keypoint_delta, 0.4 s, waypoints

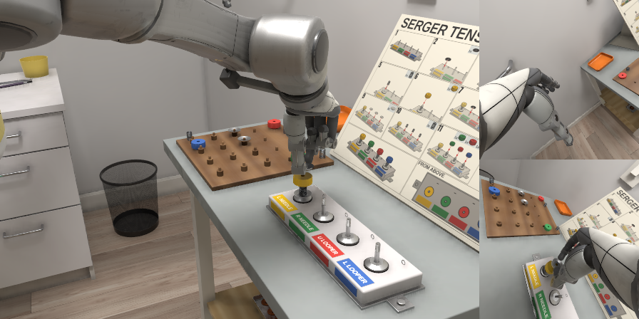R 90 319 675, 1 100 1, 44 -1 90, 8, tips 17 34 122, 18 69 123, 7 48 70, -11 46 62. L -96 135 1251, 0 100 0, -97 0 -24, 104, tips 9 10 133, 25 -112 135, 6 -113 135, -11 -113 131. Base. Camera 1222, -2 41 91, 100 4 0

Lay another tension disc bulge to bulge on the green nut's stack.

R520506443504500505496500491t500503499i500496499m500500500r501499501 L500500500500500500500500500 B500500500
